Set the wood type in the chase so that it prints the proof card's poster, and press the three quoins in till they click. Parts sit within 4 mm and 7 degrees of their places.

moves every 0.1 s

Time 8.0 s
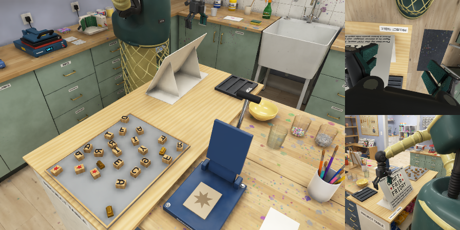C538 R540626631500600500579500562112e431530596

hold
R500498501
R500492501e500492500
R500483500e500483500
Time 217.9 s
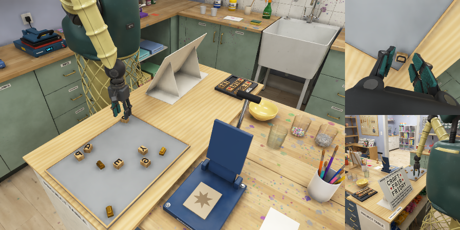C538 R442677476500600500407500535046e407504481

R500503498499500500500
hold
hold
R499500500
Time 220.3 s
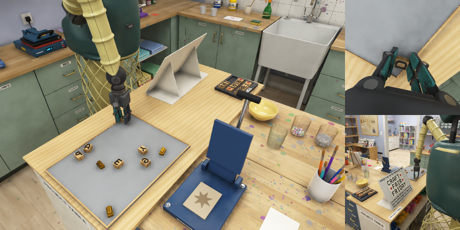C538 R442685476500600500405500532032e420509482

hold
hold
R500494500
R500484500
R501476501500499500500
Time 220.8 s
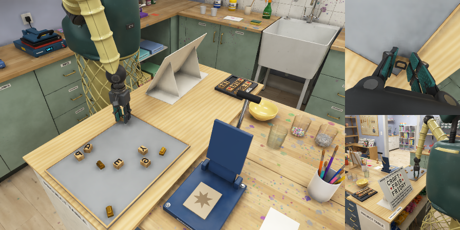C538 R442683476500600500405500532032e415506482

R501475502
R508478502500497500500
R518482503501492500500
R531488506501486501500
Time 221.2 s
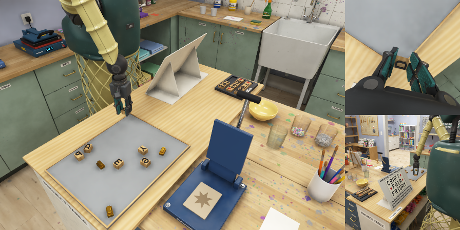C538 R446672477500600500403500526032e402502482

R544495510500479500500
R556499514500474500500
R563500518500471500500
R564500521500470499500
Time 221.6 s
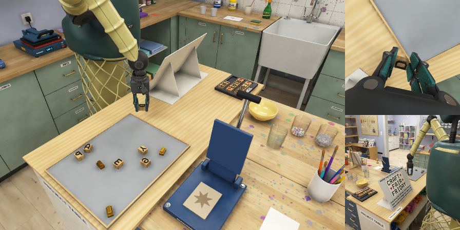C538 R466670481499600500400499495032e410508479

R563501523501469499500e533520496
R562501525501469499500
R561500527500469499500
R560500528500469499500
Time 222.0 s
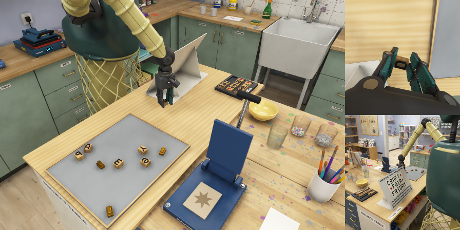C538 R497670492499600500417499445032e425517478

R559500530501469499500
R557501532501469499500
R556501533500469499500
R555500535500469499500e539520513
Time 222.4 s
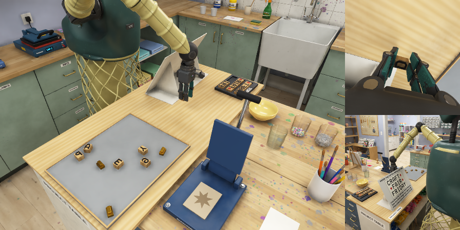C538 R522670506499600500451499413032e442527480

R554500538501469499500e538520515
R552501540501469499500
R550501540500469499500
R549500542500469499500
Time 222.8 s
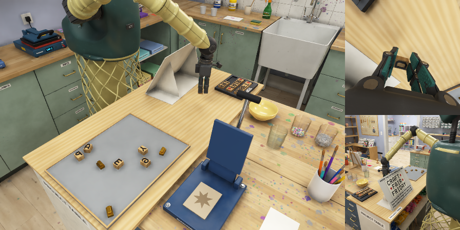C538 R545670523499600500497500400032e459537487

R549500545500469499500
R547501546500469499500
R546501548500469499500e537523529
R545502549500471499500e536522533
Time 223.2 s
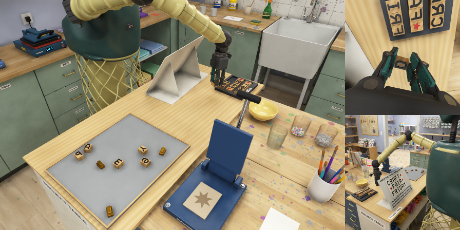C538 R567670543499600500543500410032e476548498

R544503551500474499500e536525536
R540506549500479499500e532526535
R534509543500484499500e528523534
R527512534500488499500e522520530
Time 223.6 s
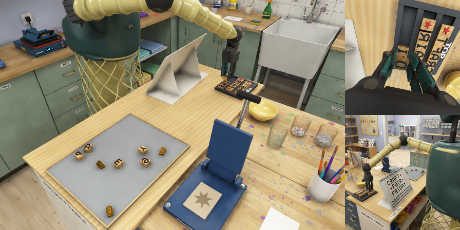C538 R584673564499600500570501429032e490559513

R520511525500493499500
R514509517500496499500
R508508511
R505509505
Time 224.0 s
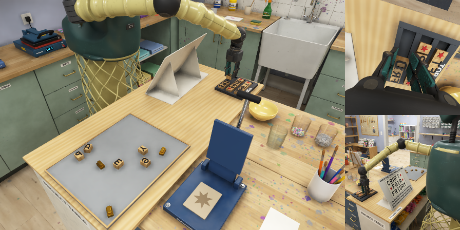C538 R591676572499600500576501435032e496566521

R502510502
R500509501
R500505500
R500502500
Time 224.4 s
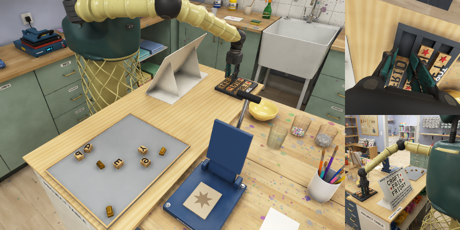C538 R592681573500600500576500434032e497568522

hold
hold
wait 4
R499500499
hold
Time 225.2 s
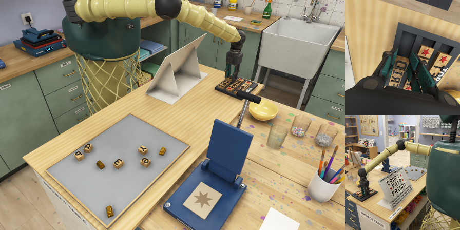C538 R592681572500600500575500434032e497568522

R500500500
hold
R500500501499500499500
R500500500496499496500
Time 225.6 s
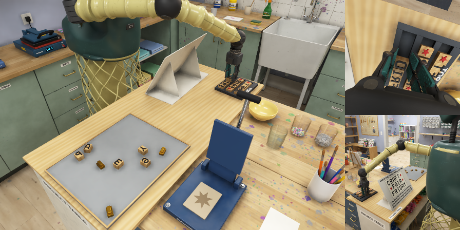C538 R592681572500600499575499434032e497568522

R499501500494499492500
R498502501494499492500
R498503501496499495500
R498503502
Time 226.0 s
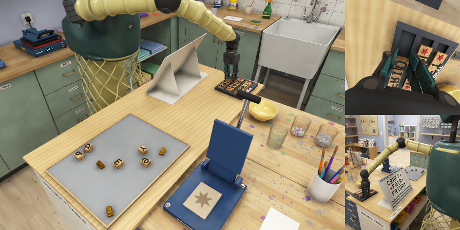C538 R591682573510599492576487436032e497562524

R498502502500500501500
R499502501503500505500
R501503499506500507500
R501504498507500507500
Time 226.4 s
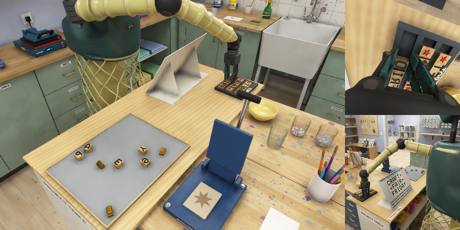C538 R591683573505600496576494436032e497567523

R500503497505500505500
R497502495
R495500494
R496500495
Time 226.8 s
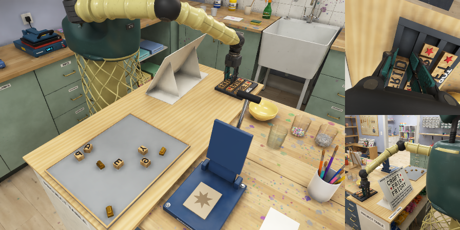C538 R590684571500600500576500436032e496570520

R498500497
R499501499
R499502500
R500502500
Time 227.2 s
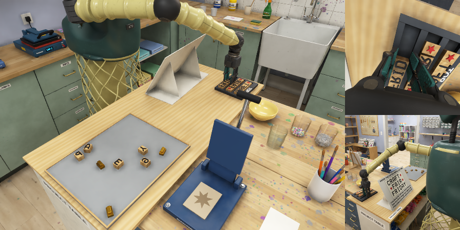C538 R589684570500600500577500436032e496570519

hold
hold
hold
R500501500500500500514
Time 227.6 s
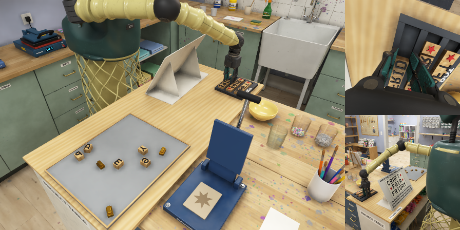C538 R589684570500600500576500436032e496570520

R500500500500500500505
R499499500
R500496500
R500489500
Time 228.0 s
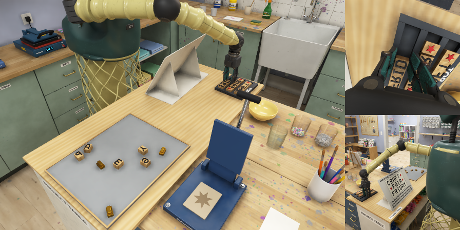C538 R589683570500600500576500436038e496570519

R500481500e498484501
R499477499e497483499
R497477498e495484496
R491482491500499500500e491486488
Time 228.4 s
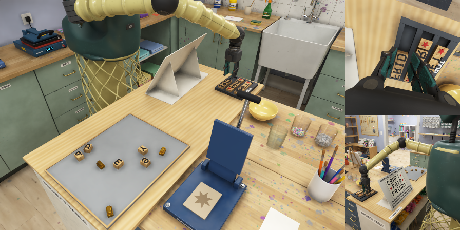C538 R588674569500600500577500436038e494563519

R483490483500498500500e487487481
R471496471500497501500e479485471
R462498461500496501500
R454499455500496500500
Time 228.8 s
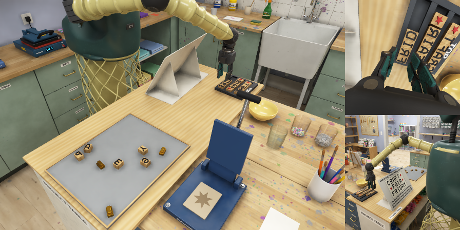C538 R575672555500600500580499440038e485556506

R450500451500495500500
R447500450501495501500
R447500450501495501500
R446500451500495501500e452487461
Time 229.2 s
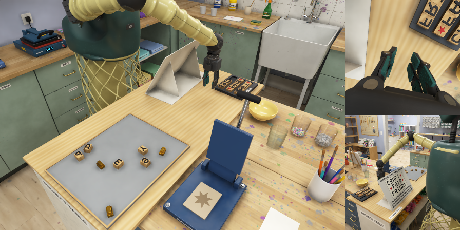C538 R554672536501600500584499445038e465550486

R445500452500495501500e451487465
R445499453500494501500
R445500454500494501500
R444500453500495501500
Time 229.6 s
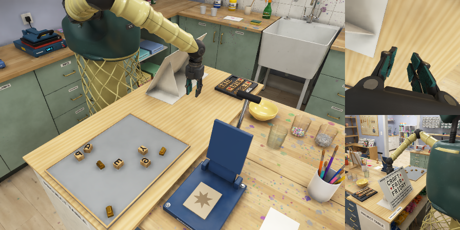C538 R527672513501600500588499453038e441545471

R443500454500495501500
R443500455500495501500
R442501456500495501500
R442500457500495501500
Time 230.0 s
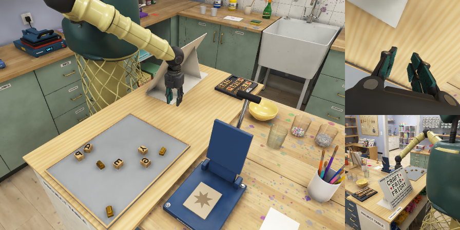C538 R501672494501600501592499460038e413544460

R441500457500495501500
R441500458499494501500
R440500459499494501500
R439500459500495501500
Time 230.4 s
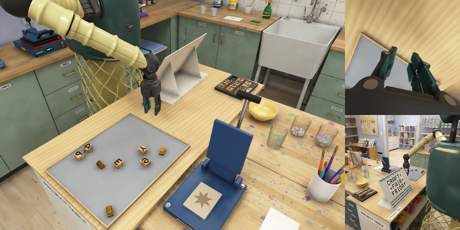C538 R475672475501600500595499468038e381546455

R439500460500495501500
R439500460499495501500
R439500461499495502500
R442500462500495502500e427525513
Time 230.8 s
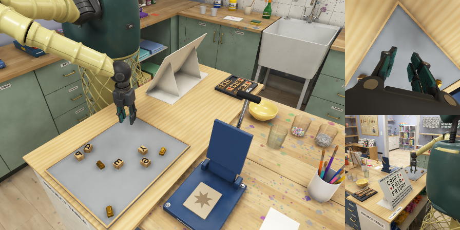C538 R448672458501600500597499476038e347553458

R445500463500496501500e432532516
R449501466499496501500e439534518
R454500469499496501500e447536519
R460501472499497502500e456537518
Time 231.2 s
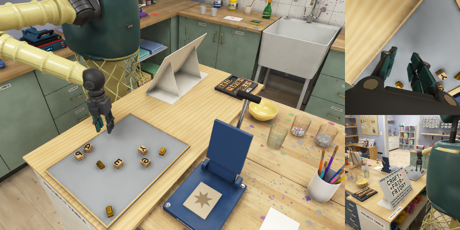C538 R426672444501600501598499482038e318569466

R465502475499497502500
R470506478
R475510481500498501500
R481510483
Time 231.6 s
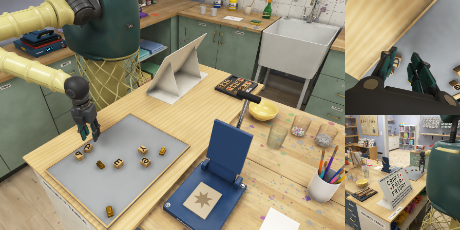C538 R414675435501600501599499485038e305585473

R488507486
R493505490499500501500
R497503495
R500501498
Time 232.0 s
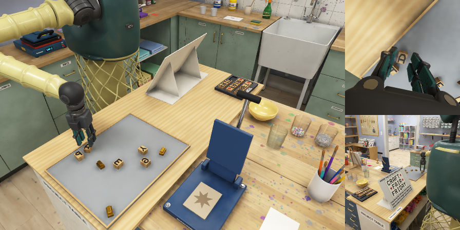C538 R411678431500600501599500485038e303587474

R501500500
R501500501
R501500501
hold
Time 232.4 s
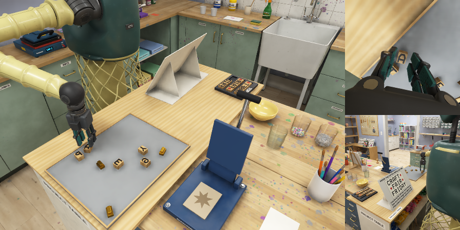C538 R411678431500600500599500485038e304586474

hold
hold
hold
R499505498500499500500
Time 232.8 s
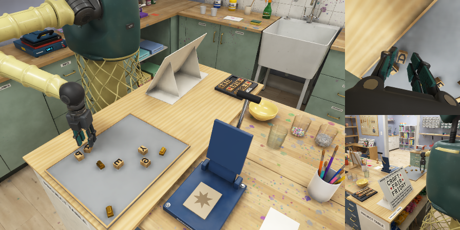C538 R411678431500600500599500485038e304587474

R499510497
R500512498500499500500
R501512501
R501509502
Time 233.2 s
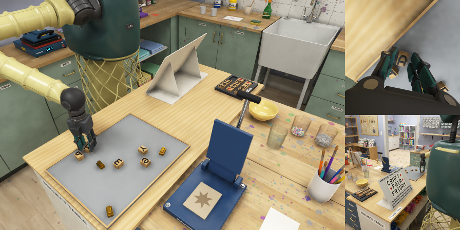C538 R411684430500600501599500486038e306583472

R501505501
hold
R500500500
R500500500499500500478
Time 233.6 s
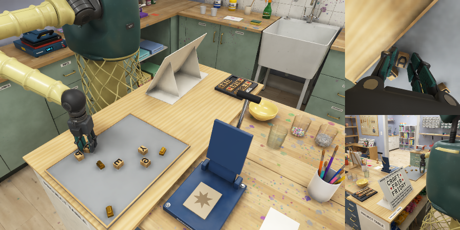C538 R411685430500600500599500486037e307582472

hold
R500499501500500500500
hold
hold
hold
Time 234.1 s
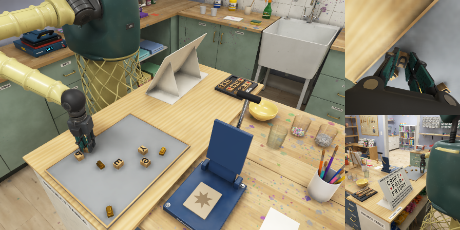C538 R410685430500600500599500486025e307583472

hold
hold
R501499501
hold
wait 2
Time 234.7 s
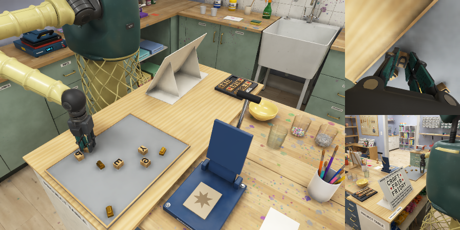C538 R411685430500600500599500486025e307583472

R501489501
R501478501
R501474502
R503476503500501500500
